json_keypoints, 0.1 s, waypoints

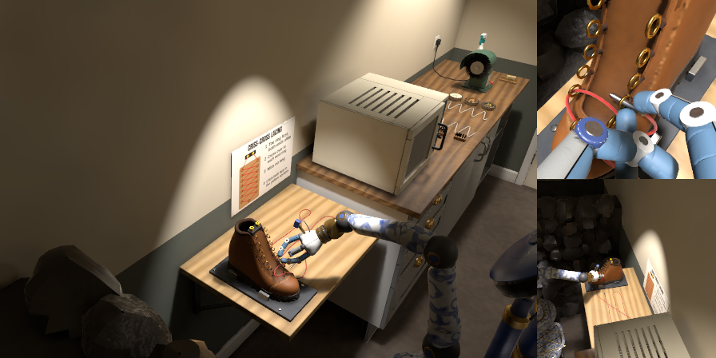R 622 8 926, 65 48 -59, 18 -85 -49, 19, tips 0 28 100, 12 8 146, -8 4 147. Base. Camera 121 1125 2038, 38 -75 -54, -87 -48 5
{"arm": {"points": [543.3, -49.8, 996.3, 618.3, 24.0, 935.5, 625.3, -8.9, 916.4], "thumb": [0.0, 28.5, 100.5], "index": [12.3, 8.2, 146.4], "middle": [-7.7, 4.3, 146.5]}, "base": [0.0, 0.0, 0.000]}

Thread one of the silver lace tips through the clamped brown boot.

{"arm": {"points": [537.6, -49.0, 997.5, 612.7, 24.6, 936.7, 619.6, -8.1, 917.7], "thumb": [0.0, 28.4, 101.5], "index": [12.1, 8.5, 146.4], "middle": [-7.8, 4.4, 146.2]}, "base": [-0.1, 0.3, 0.000]}
